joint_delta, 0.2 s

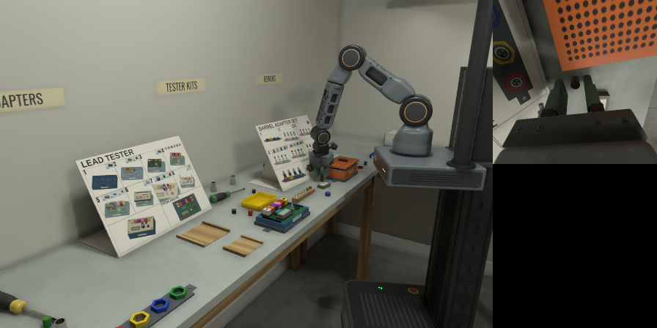R joints 17 46 121 -38 20 -43, 389 -140 39, -10 -19 -98, -89 46 0, 30. Torso joints 584. Base. Camera 479 1469 540, 15 -95 -28, -99 -16 -1

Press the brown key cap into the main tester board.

R498529488469487535500 B500500500
